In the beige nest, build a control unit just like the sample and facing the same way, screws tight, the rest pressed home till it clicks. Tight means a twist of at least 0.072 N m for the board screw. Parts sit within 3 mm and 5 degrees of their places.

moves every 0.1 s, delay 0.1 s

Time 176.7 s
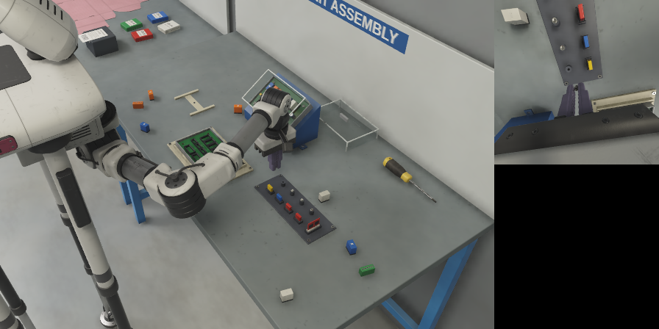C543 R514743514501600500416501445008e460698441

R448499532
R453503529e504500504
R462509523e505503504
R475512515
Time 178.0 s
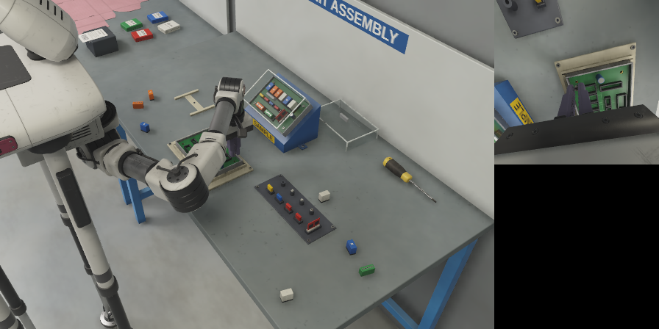C543 R486747530500600500416500445008e461696444

R500510499
R500507500
R500506500
R499506500
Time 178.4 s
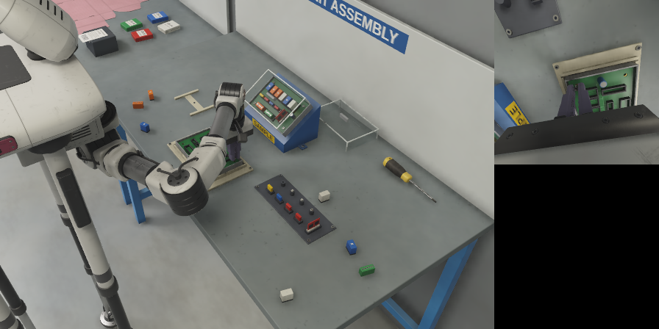C543 R486751530500600500416500445008e461698443

R499505500
R500503500
hold
hold
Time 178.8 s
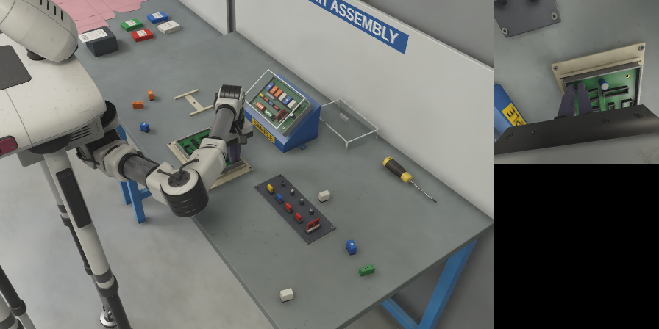C543 R486752530500600500416500445008e461699443

hold
R500500500500500500515
R500500500500500500503
R499497500
R499492500
R504485496
R513479491
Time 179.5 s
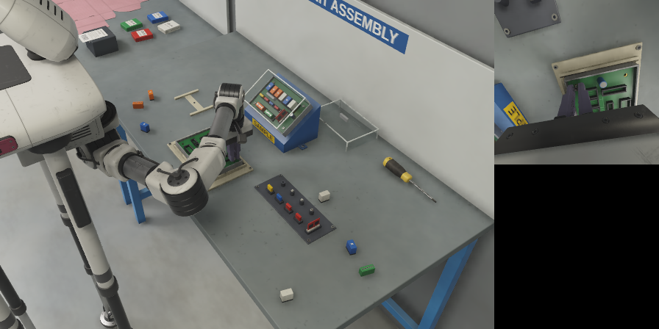C543 R486750530500600500416500445008e461698443

R525479482
R538484472
R547490466e495504494
R550495463e498508496
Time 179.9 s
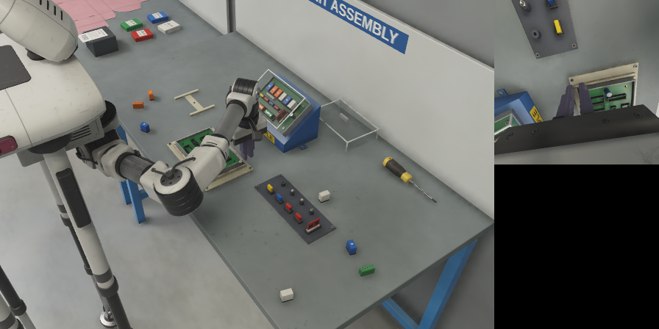C543 R499742521500600501416500445011e458695441

R550499463
R551501463
R546505467499500500505
R537513473
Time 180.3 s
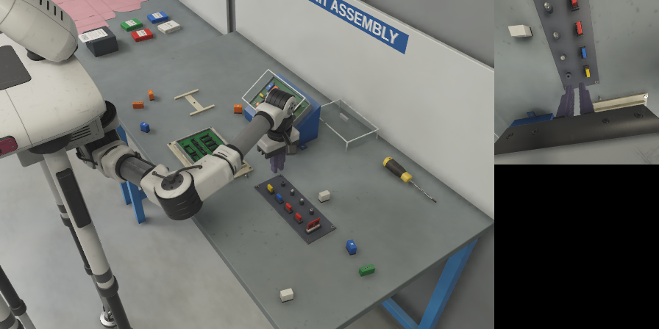C543 R520741505499600501416500445011e458698440

R524515482
R512512492
R504507498500499499497
hold
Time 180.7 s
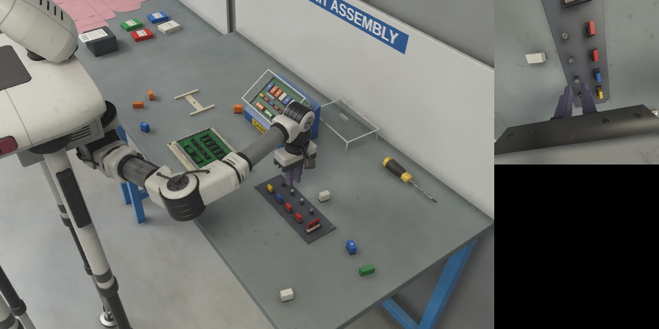C543 R529747499499600500416499445016e460700441

R500501500
R500501501500500499507
hold
hold
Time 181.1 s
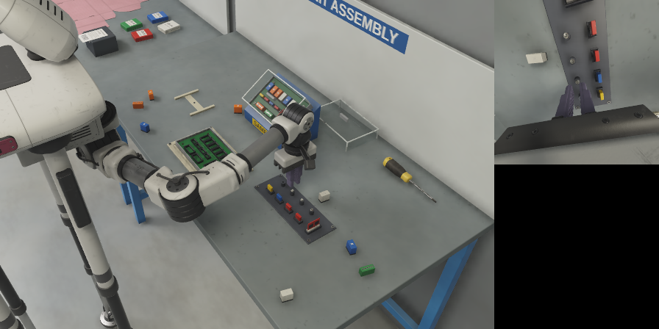C543 R529747499500600500417500445013e460701441

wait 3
R499511500500501501500
R498521499
R498519499
R500510500
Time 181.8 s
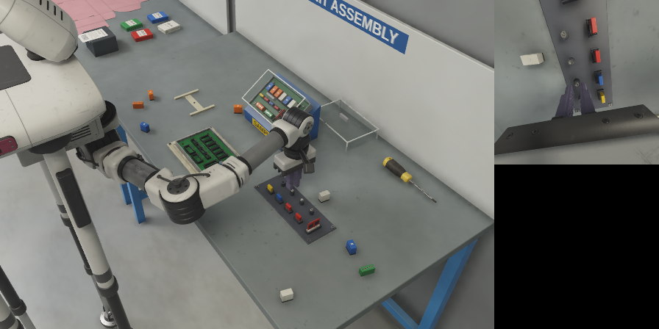C543 R529752499499600500416500445013e460703441

R500505500
R500504500
hold
hold
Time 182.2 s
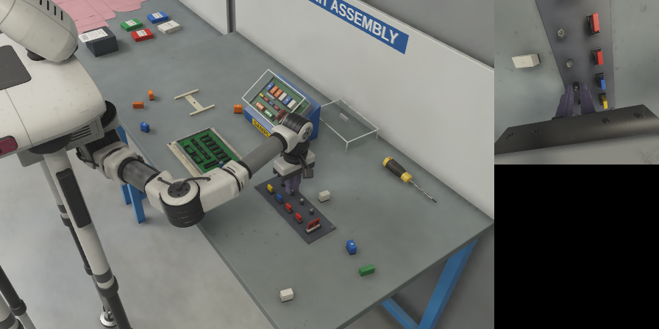C543 R529755499499600500416500445013e460705440

R500501500499500500487
hold
R500501500500500500500
hold
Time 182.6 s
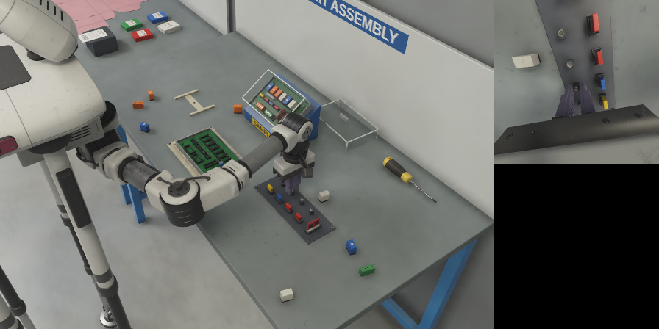C543 R529755499500600500416500445011e460704440

hold
hold
R500494500
R500482500
R492471502
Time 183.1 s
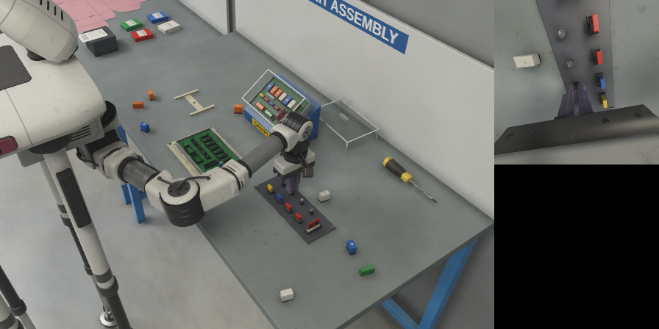C543 R529753499500600500416500445008e460704440

R479466506
R464472511
R452482515e484493487
R445491517
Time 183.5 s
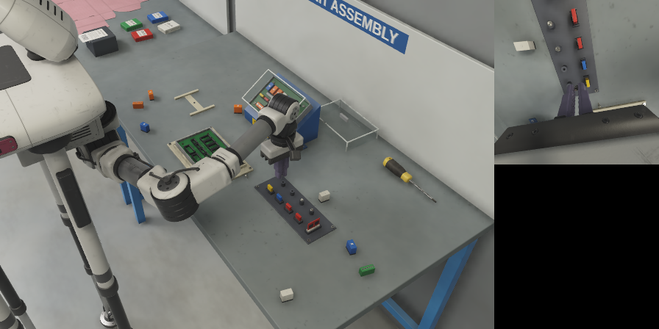C543 R517741502500600500416500445008e456697438

R443496517
R442498517
R442499518
R443501518
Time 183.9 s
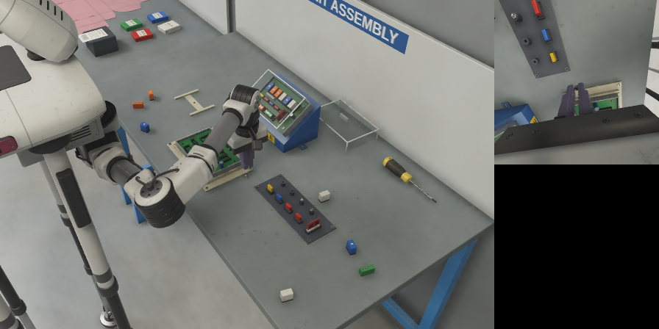C543 R493739509500600500416500445008e449695432

R443504518
R450510515e495500497
R462517511e499506498
R476518508
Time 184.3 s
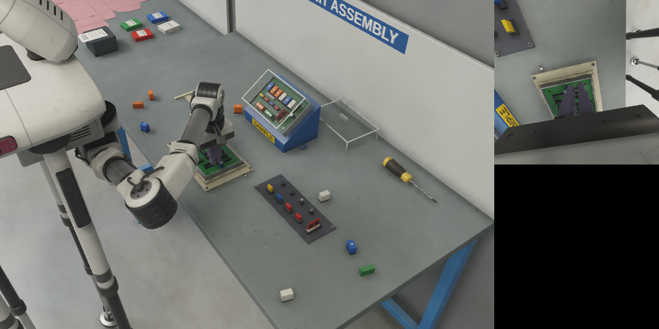C543 R471742516500600499416500445008e445693430

R489512504500500500500
R497506501
R499503500
hold
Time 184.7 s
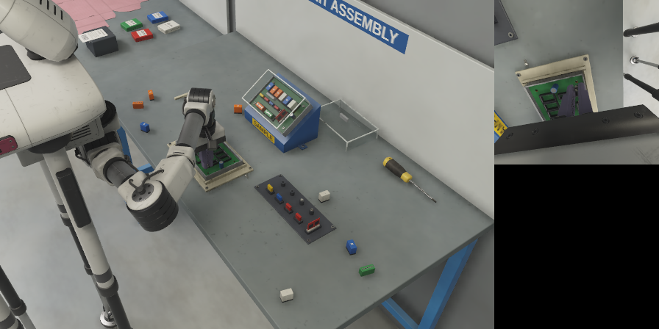C543 R466746517500600499416500445008e445695430

hold
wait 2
R501506500501500500500
R501511501501499500500
R500510501
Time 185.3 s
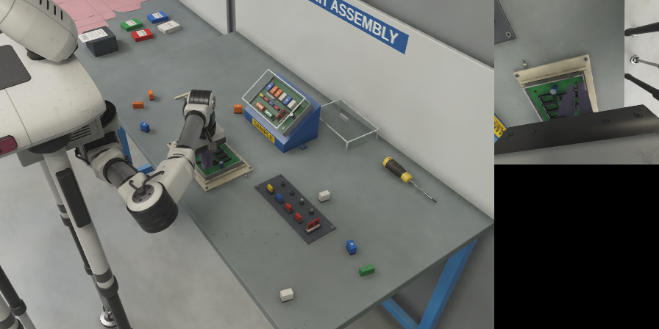C543 R466748517500600500416500445008e445696429

R500507501
R500506500
R500506500
R500505500
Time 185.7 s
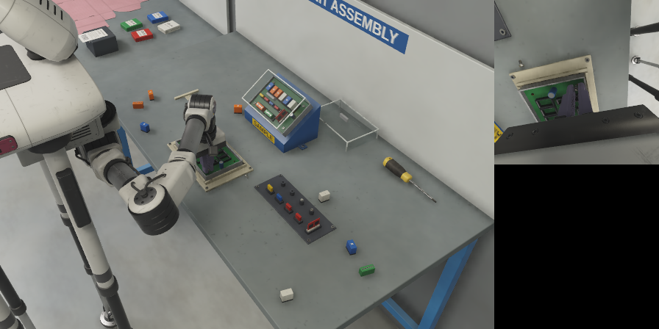C543 R466751517500600500417500445008e445698429

R500503500
hold
hold
hold
R500500500500500500514
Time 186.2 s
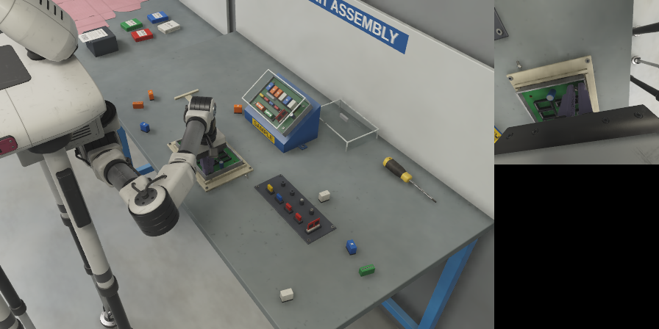C543 R466753517500600500417500445008e445699429

R500500500500500500503
R500496500
R500491500
R504484499
R510478496
R524477490
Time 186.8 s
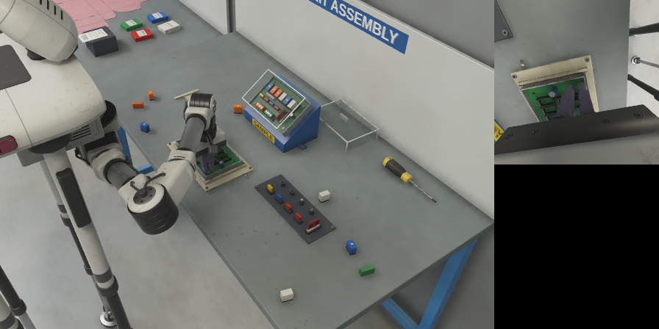C543 R467749517500600500417500445011e445697429

R540481483e499500500
R550487479e503505501
R554492478500500500505
R555496477
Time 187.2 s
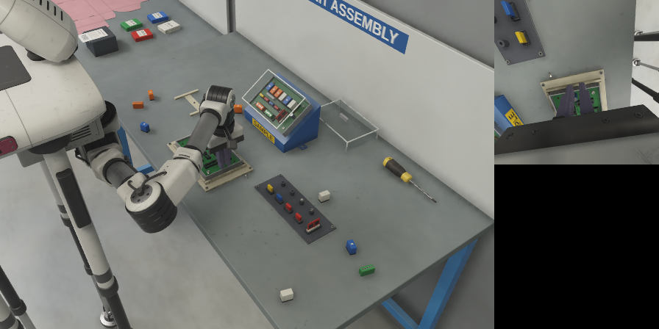C543 R482741511500600501417500445011e445696429

R555498477
R556499477
R556500477499500500504e514491513
R556502477499500500497e514487515
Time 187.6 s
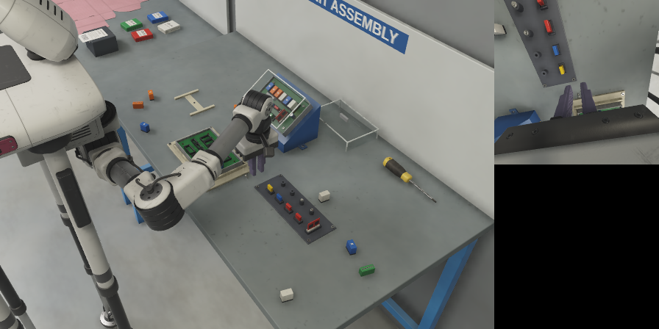C543 R506739501499600501417500445016e449697432

R556504477
R549511480
R537518485
R523519491
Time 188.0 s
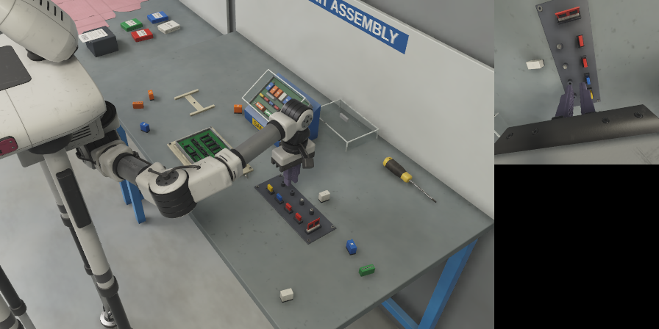C543 R529741492498600501417499445013e457695439

R511514496
R504508499
R501503500
hold
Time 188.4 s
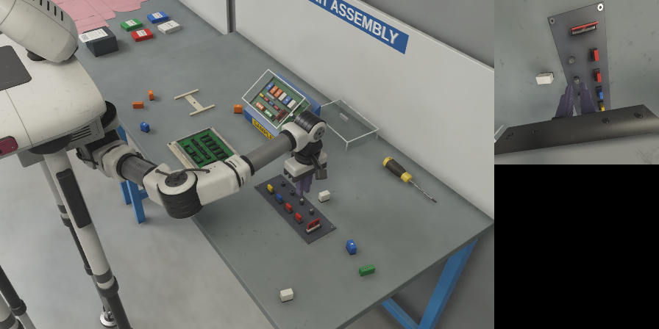C543 R535747490499600500417500445013e459698441

hold
hold
hold
R499511500500501499500
R499521499
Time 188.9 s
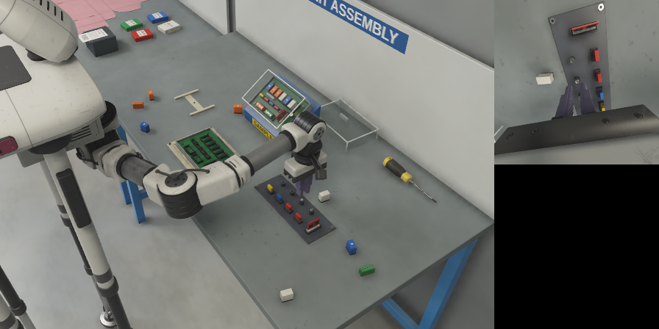C543 R535748490500600500417500445013e459698441

R499519499
R500511500
R500506500
R500504500
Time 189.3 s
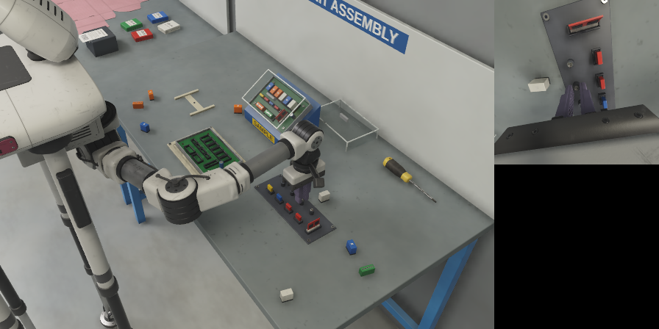C543 R535755489500600500416500445013e459701440

hold
hold
R500502500500500500487
hold
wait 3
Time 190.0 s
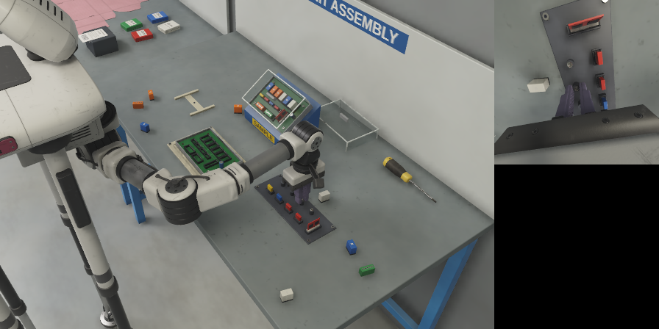C543 R535755489501600500416500445008e459702440

hold
R501495500
R501482500
R495470506500491500500
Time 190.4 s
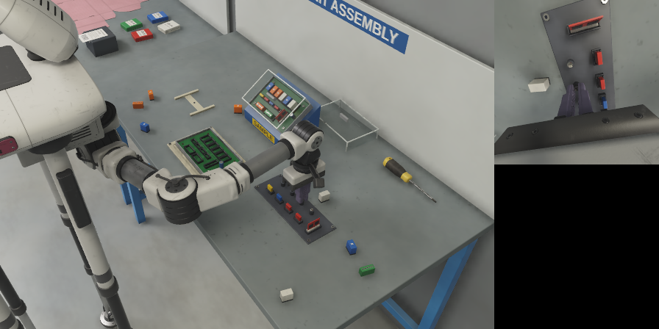C543 R535753489500600500416500445008e459701440

R484466517500474500500
R474472528500461500500
R466482536500455501500
R461491541500452501500e502503501
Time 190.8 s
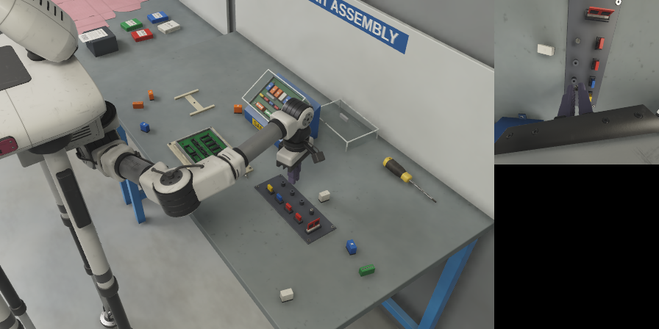C543 R527741498501600500446501416008e458695440

R460496542500451501500
R460498543500451501500
R460499543500452501500e506491509
R460499543500452501500e507489510
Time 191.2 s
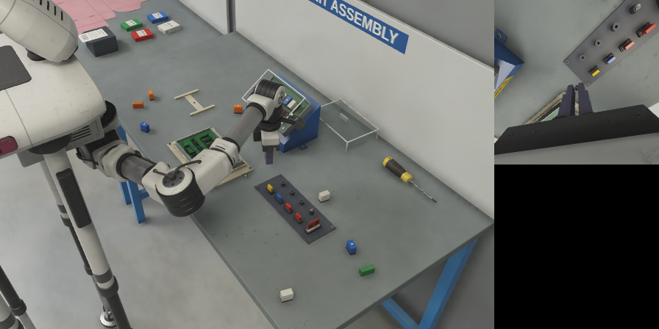C543 R509739516500600500516500401008e459697441

R460499543501451501500
R461499543501451501500
R461500543500452501500
R460499543500452500500
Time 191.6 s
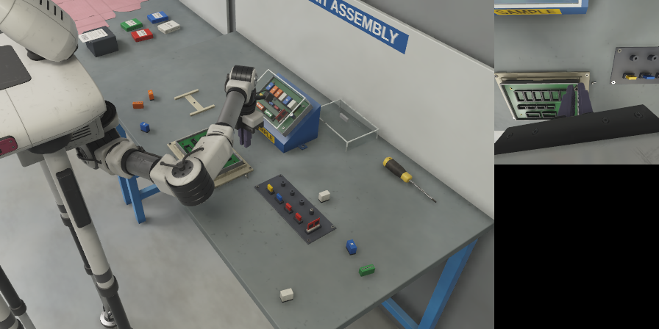C543 R492738534500600500578500437008e464695447

R460499542500452500500e518493529
R460501542500452501500e517488533
R460504542500451501500
R465510538500455500500
